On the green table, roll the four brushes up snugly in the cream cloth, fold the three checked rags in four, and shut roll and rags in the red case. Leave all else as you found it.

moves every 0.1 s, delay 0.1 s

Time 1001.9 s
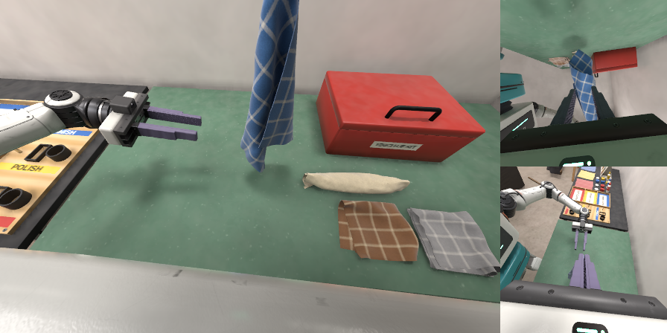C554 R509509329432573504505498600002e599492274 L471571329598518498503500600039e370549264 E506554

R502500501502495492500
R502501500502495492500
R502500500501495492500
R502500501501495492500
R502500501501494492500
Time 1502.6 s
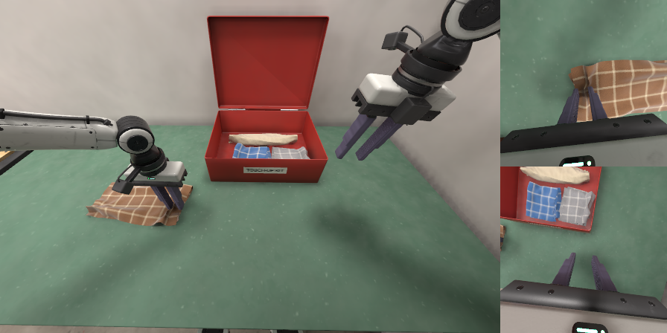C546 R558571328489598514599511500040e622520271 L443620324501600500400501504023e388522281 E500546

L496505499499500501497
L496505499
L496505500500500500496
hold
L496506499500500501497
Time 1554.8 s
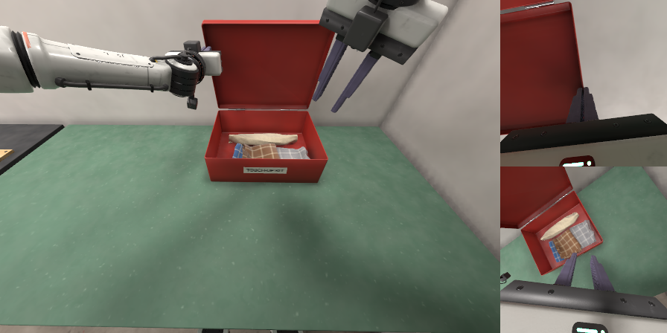C546 R540543340496593536574527439034e605502280 L466536413502505600400500502003e415512294 E500546

R487485512507512505497 L499504488
R487484512507512505500 L499504487
R487484512507512506500 L499504488500500500500
R488485512506512506500 L499504489501500500500
R488485512506512506500 L499505488
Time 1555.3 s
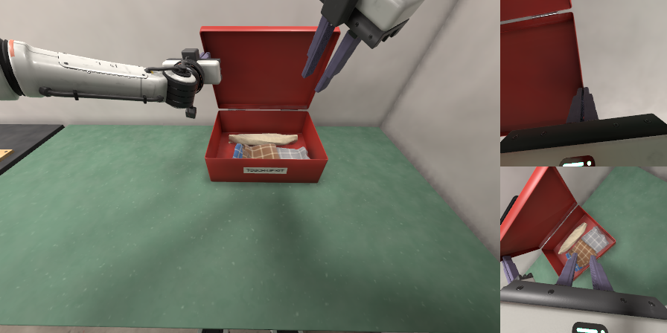C546 R533534347496587548555542428031e599498281 L466538406502503600400500502003e411512293 E500546

R487484512507512505500 L499505488500501500500e495498497
R487484512507512505497 L499505489500501500500
R488485512507512506500 L499505490
R489486513507512506496 L499505491500500500500
R491489517506510505500e486493501 L499505491
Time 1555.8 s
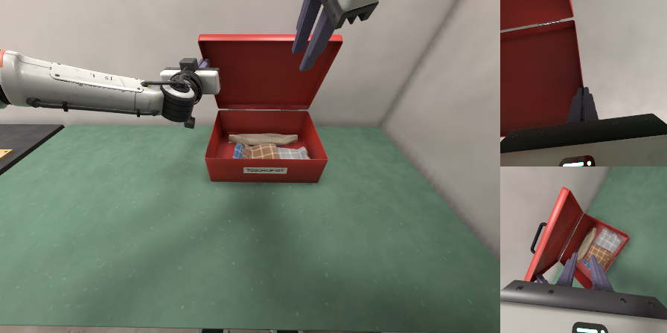C546 R526526353500581559532556424027e592494283 L466541399502502600400500502003e408512291 E500546

R492492522505507505500 L499506491501500500500
R493494524505505505500 L499505492
R494495525505505505497 L499505494
R494495524505506505500 L499505495
R494494524505506505500 L499504495
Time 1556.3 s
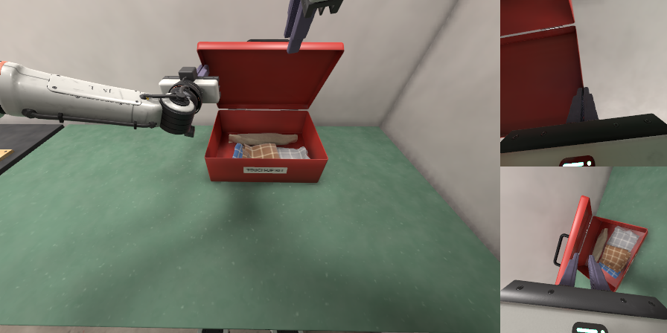C546 R522521366501575566516565426024e585493285 L466543394502500600400500502003e406514291 E500546

R494494525506505505500 L499503497500501500500
R494495525506505505500 L499502498e500498499
R494494524505506505500 L499502499
R494494522505505505497e486500505
R496497514503503503500e493499502
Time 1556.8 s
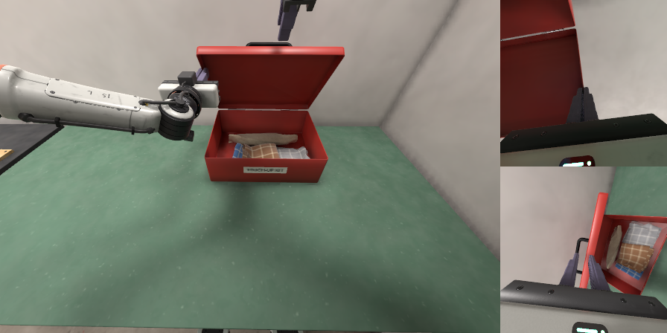C546 R519518379502569573501573431024e577494288 L466545392502500600400500502003e405514291 E500546

R499499505
hold
hold
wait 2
R500501501
R500502503
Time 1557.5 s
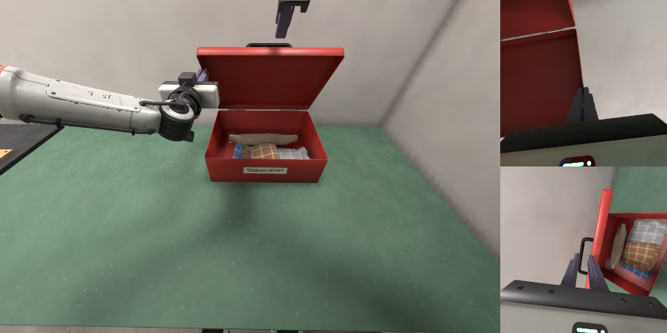C546 R518518381502567574499574433021e575494289 L466545392502500600400500502003e405514291 E500546

R500503505499500500500
R499503506
R499502505499500500500
R500502505499500500500
R500503505499500501500
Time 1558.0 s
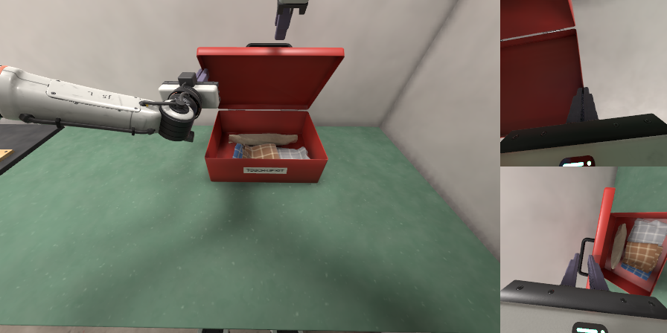C546 R518519383502568573499573432021e574495290 L466545392502500600400500502003e405514291 E500546

R500503505499500500500
R500503505499500500500
R500503505499500500500
R500503505499500500500
R500502505499500500500
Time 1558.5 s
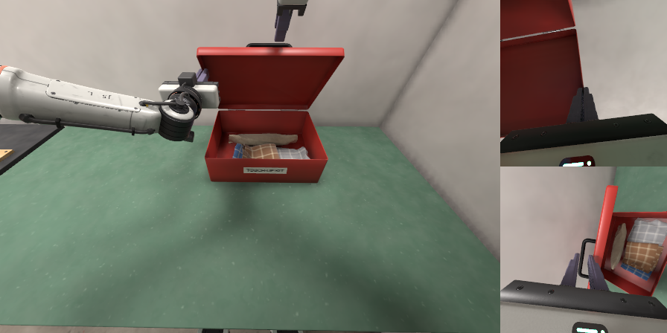C546 R518521386501570572498572430021e572497291 L466545392502500600400500502003e405514291 E500546

R499502505499500500500
R499503506499500500500
R500503506499500500500
R500503505
R500504504
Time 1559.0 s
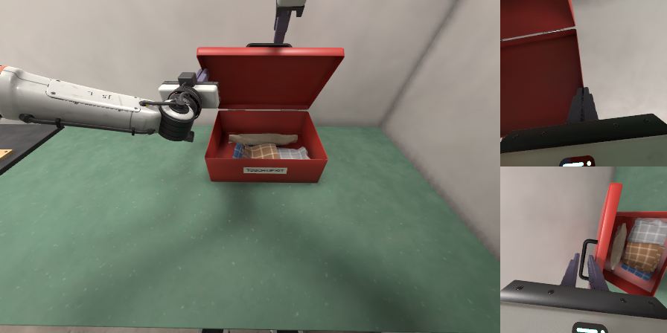C546 R518522389501571570498570429021e569498292 L466545392502500600400500502003e405514291 E500546

R500504504
R500504504
R500504504
R500504504
R500504504
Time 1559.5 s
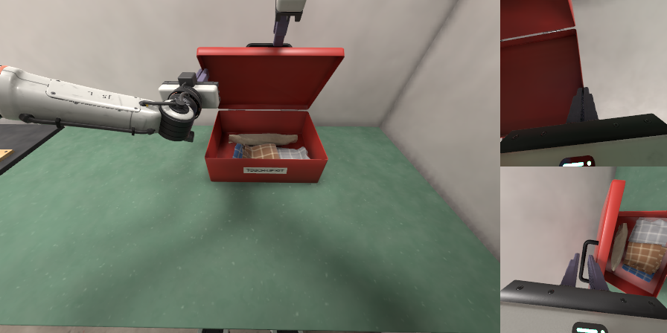C546 R518524391501571570498570429021e568499293 L466545392502500600400500502003e405514291 E500546

R500505504
R500505505
R499504505
R499504504
R500504504
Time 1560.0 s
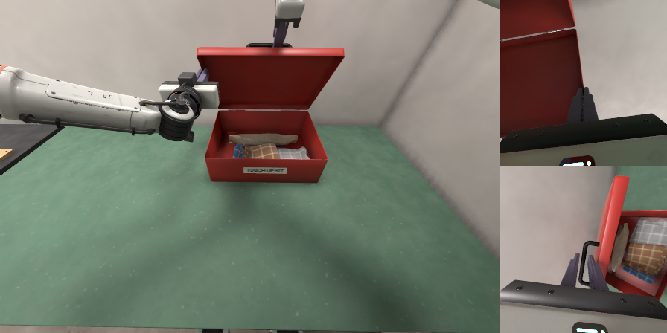C546 R518527393501572570498570429021e567501294 L466545392502500600400500502003e405514291 E500546

R501504504
R500504504
R500504504
R500504504
R500504504
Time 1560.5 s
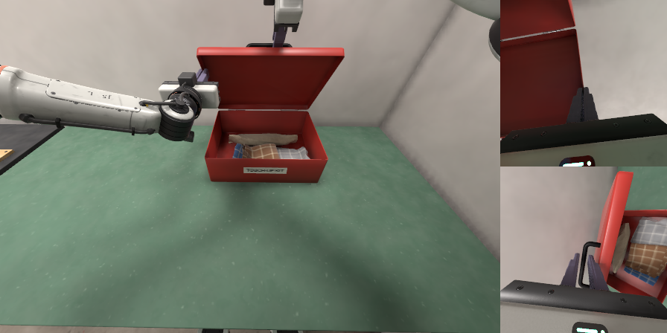C546 R519529395501571570498570429021e566502295 L466545392502500600400500502003e405514291 E500546

R499504504
R499504504
R500504504
R500504504
hold
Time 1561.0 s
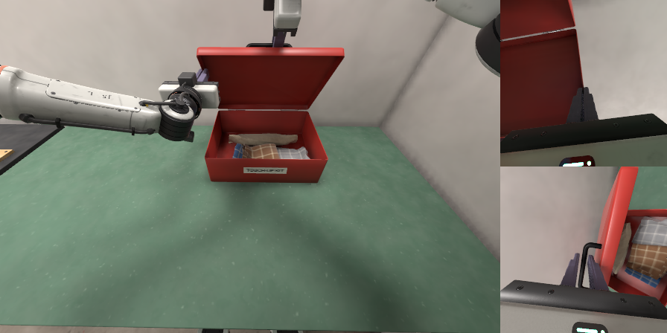C546 R519531398501571570498570429021e565504296 L466545392502500600400500502003e405514291 E500546

hold
hold
R500500500500500500497
hold
hold
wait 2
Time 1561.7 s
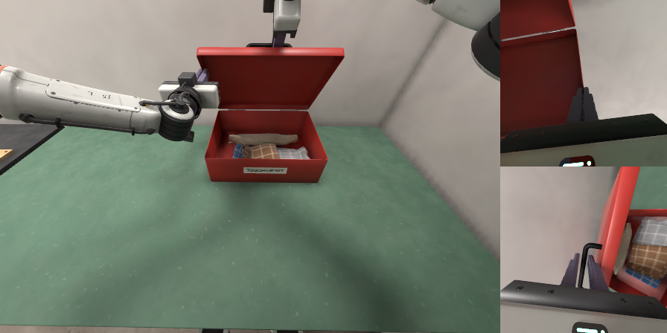C546 R519531398501571570498570429019e565504296 L466545392502500600400500502003e405514291 E500546

R500500500499500500497
hold
R500500500500500500497
hold
R500499501500500500497
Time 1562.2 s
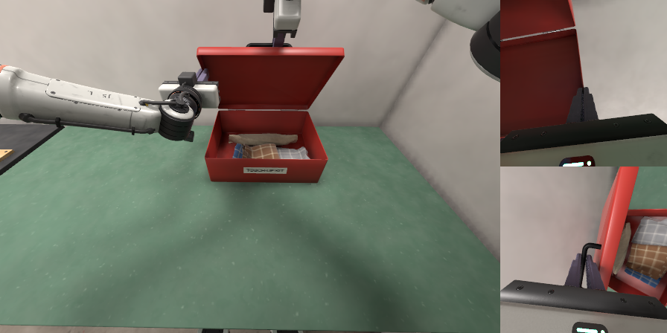C546 R519532398501572569498570428013e564504296 L466545392502500600400500502003e405514291 E500546

hold
hold
L499501500500500500500
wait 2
L499501501500500500512
L499501501500500500527
hold
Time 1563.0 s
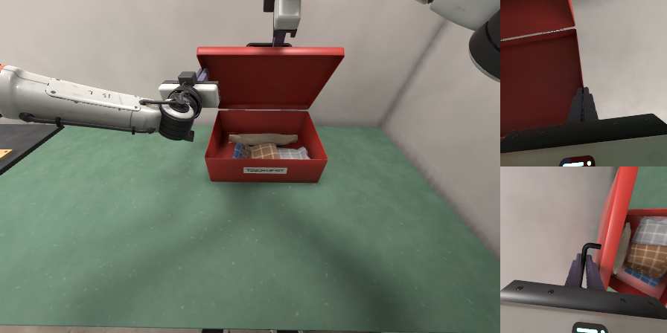C546 R519532398501572569498569428012e564504296 L466545392502500600400500502007e405514291 E500546

L501500500
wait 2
L500500500
hold
L500500499
L500500493
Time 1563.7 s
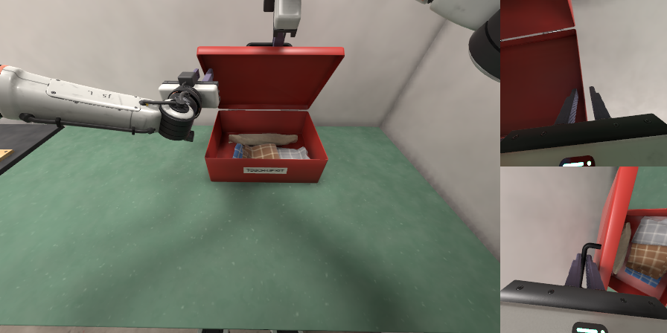C546 R519532398501572569498569428012e564504296 L466545392502500600400500502030e405514291 E500546

L499500486500500500503
R500500500501499500500 L499500483
L499500483501500500504
L499500483e495498496
R500500500500500499500 L498501483500500499507e495496495
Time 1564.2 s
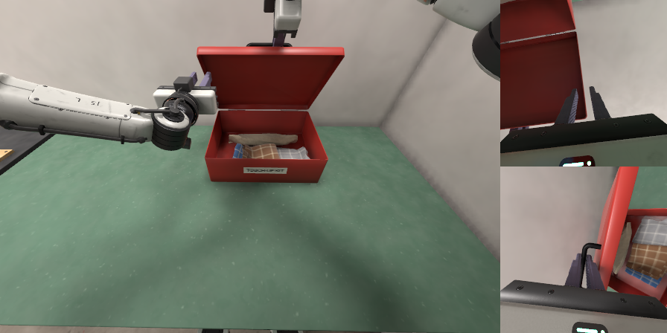C546 R519532398501572570498570428012e565504296 L466545385502500600400500502034e402514289 E500546

L491502482497500500500
L483503480495500500503
L480503479494500500500e473504482
L480503479494500500500e472507480
R499500498501499499500 L480503479495500500500
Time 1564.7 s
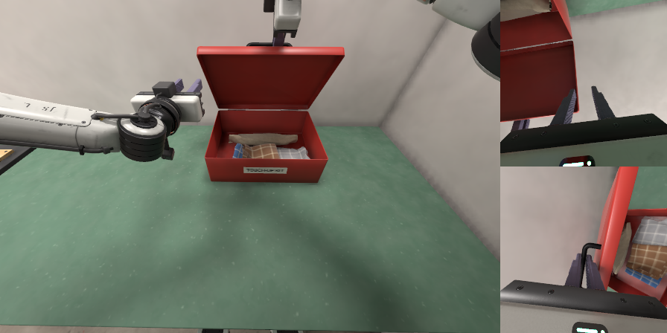C546 R519532398501572570498570428012e565504296 L458547374502507600400500502040e393513282 E500546

R499501497 L480503479495500500505
R500502495e507496497 L480503480494500500500
R500503494501500499500 L479504480494499500503
R500503492502500499500 L479504480493499500500
R499504492502499499500 L480505481491500500500e479508472
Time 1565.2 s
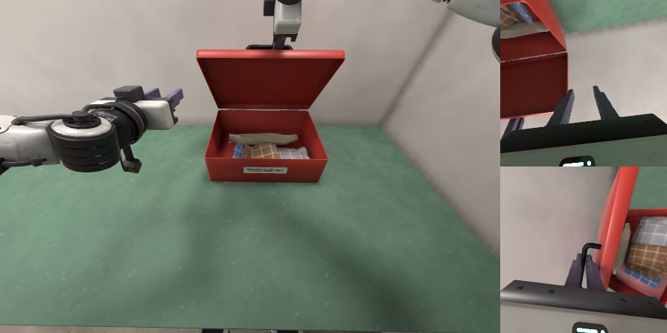C546 R519532396502570571499571430012e568503295 L447548362502518598400501502048e381514269 E500546

R499505490503499500500 L480506481490500501500e479509471
R499506489 L480506480490500501505
R499507487502500499500 L481505480490500500500
R499508487503500499500 L479506481490499500500
R499509486503499499500 L480506481491500500500
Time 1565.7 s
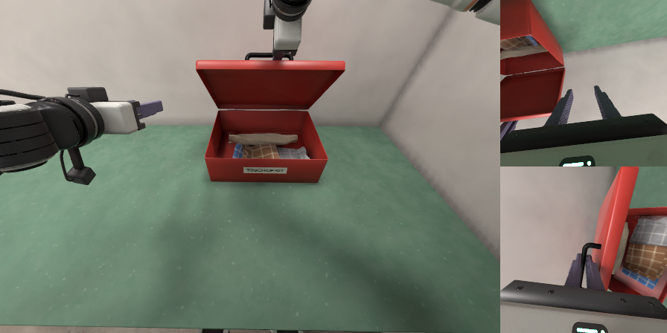C546 R518536389502566575498575434012e575503294 L436551351502535593400500502053e370519253 E500546

R499509487503499499500 L480506480491500500505
R499509488503499499500 L480506480490500500500
R499510488503499500500 L480506480490499500500
R499510488503500500500 L480505481490499500500
R499511488503500499500 L481505481491500501504
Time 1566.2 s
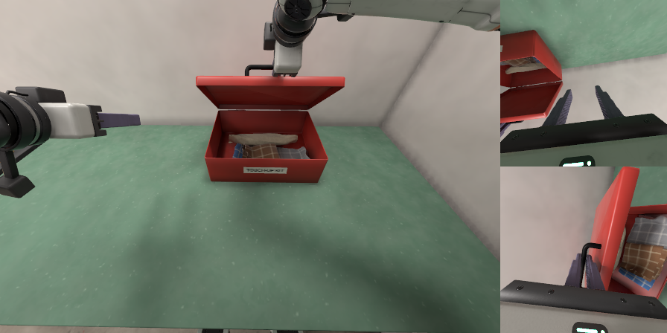C546 R518541382501561579499579439012e583503292 L425554340502552586400501502058e364527239 E500546

R499511489503500499500 L484506483491500501500
R499511489503499499500e505499498 L488506486492500500500
R499511490503499499500 L489505488492500500500
R499512490503500499500 L489505488492500500500
R499512490503500499500 L490505489493499500500
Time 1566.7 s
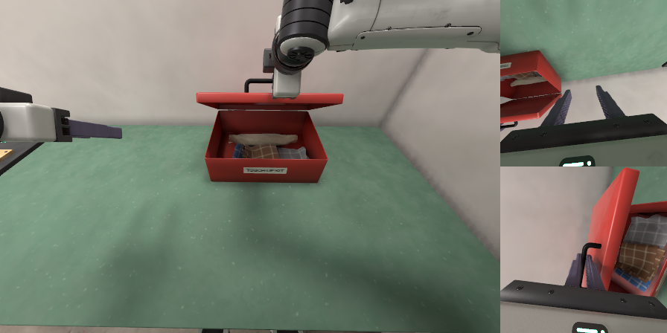C546 R518548376501556583499583444012e586504291 L418557331502564576400501503062e363534231 E500546

R499512491503500499500 L489505488493499500504
R499512491503499499500 L489505488492500501500
R499513492503499499500 L489505488492500501505
R499513492503500499500 L490505488492500500500
R499513492503500499500 L490505488492500500500
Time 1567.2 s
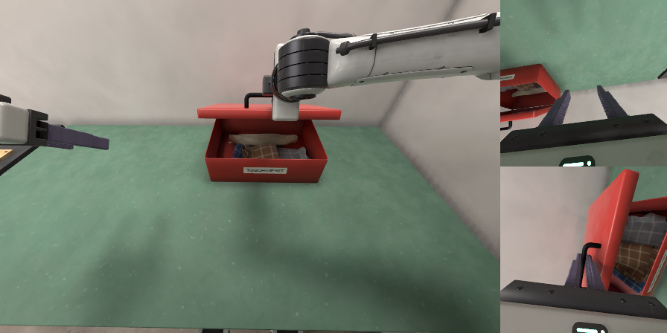C546 R518555370501551586499586449012e588507292 L412560325502575567400500502067e363536229 E500546

R499513493503500499500 L489505488493500500500
R499513494504500500500 L489505487493500500503
R499513494504500499500 L489505487492499501500
R499514494503499499500e497503502 L490505489492499501500
R499513495503499499500e497503502 L494503493
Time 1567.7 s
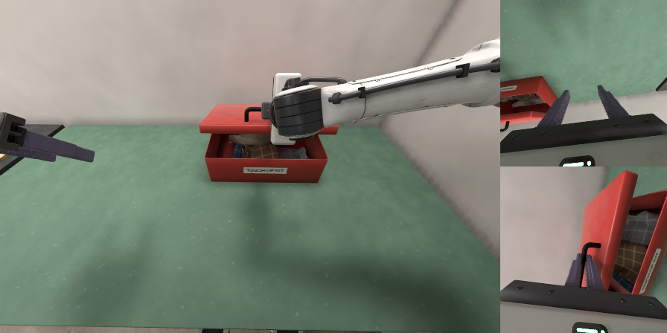C546 R518562366502545589499589455012e588511293 L407563318501583555400500502070e363538227 E500546

R499512496503500499500e497507504
R499512497503500499500
R499511497503500499500
R499510498503500499500
R499510498
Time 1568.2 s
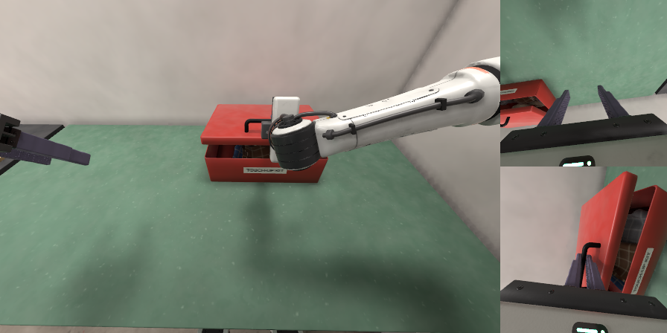C546 R518569363502540592499592460012e587514295 L406563317501585553400500502070e363538227 E500546

R499508499502500499500
R499507499502500499500
R499506500502500499500
R499505500502499499500
R499504500502499499500
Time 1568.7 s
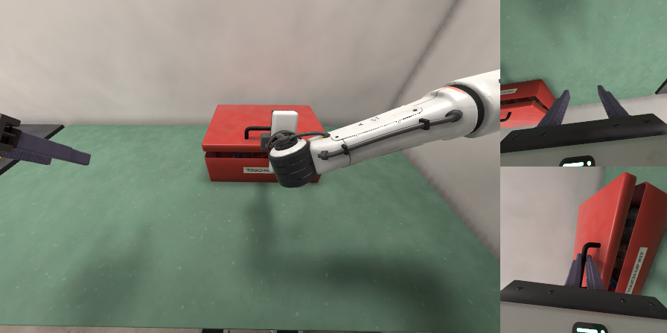C546 R518574361502537593499593463012e585518297 L406563317501585553400500502070e363538227 E500546

R499503501
hold
hold
hold
R499499502501500499500
hold
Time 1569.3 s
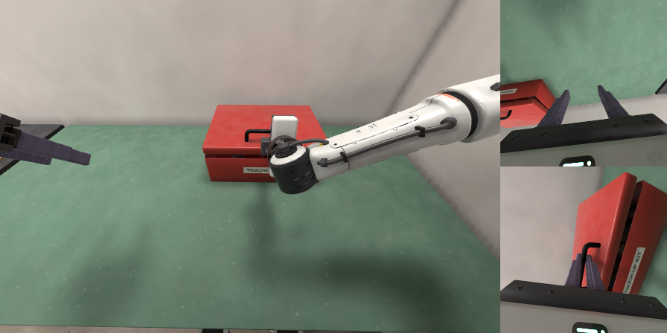C546 R518575361501537593499593463012e585519297 L406563317501585553400500502070e363538227 E500546

R499500502501501499500
R499501502
R499502502502500499500
R499502502
R499502502
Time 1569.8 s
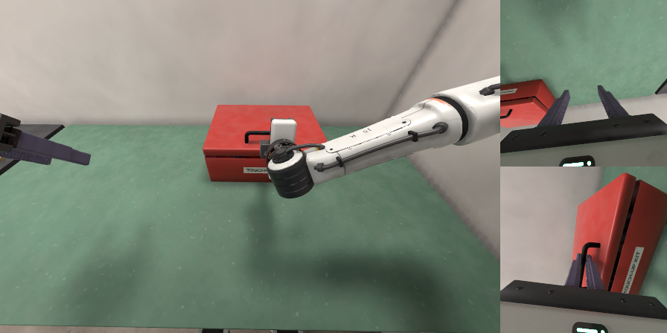C546 R518577360502535594499594465012e584520298 L406563317501585553400500502070e363538227 E500546

R499501502
R499501502
R499501502
R499501502502500499500
hold
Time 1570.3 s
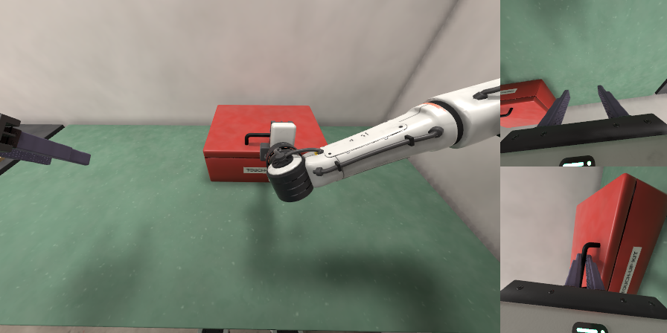C546 R518578360502535594499594465012e584521298 L406563317501585553400500502070e363538227 E500546

R499500502
R499500503
hold
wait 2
R500500500500500500500
hold
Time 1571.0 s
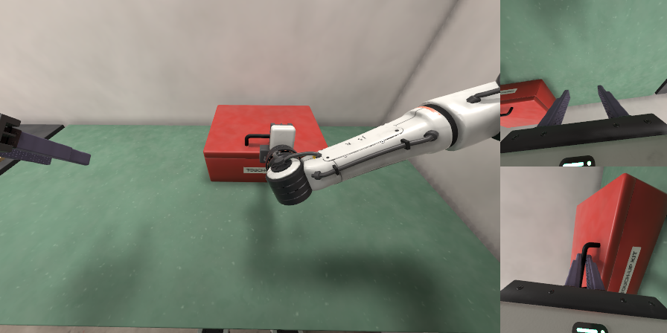C546 R518579360502534594499594466012e583522299 L406563317501585553400500502070e363538227 E500546

hold
hold
R499500502500499499500
R499499503500499499513
hold
R499498503
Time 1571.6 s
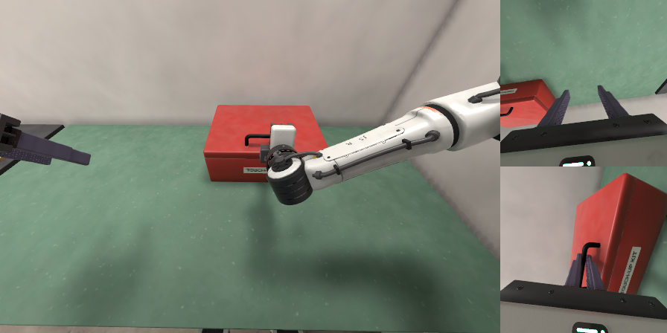C546 R518579360502534594499594466012e584522299 L406563317501585553400500502070e363538227 E500546

R499498503501499499500
hold
hold
hold
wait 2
R500498492
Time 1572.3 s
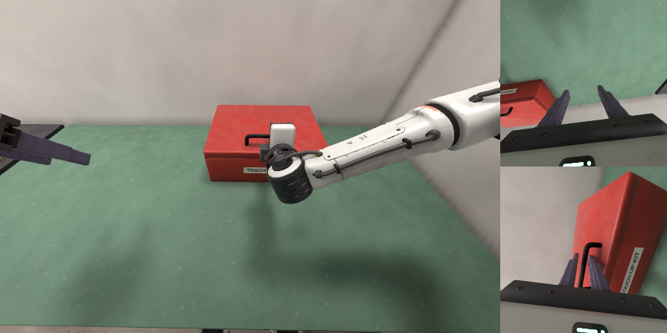C546 R518578361501533594500594467025e584522298 L406563317501585553400500502070e363538227 E500546

R500495485499500500500
R501493483
R501494483500501501503
R500495483e497495500
R500495483499500500508
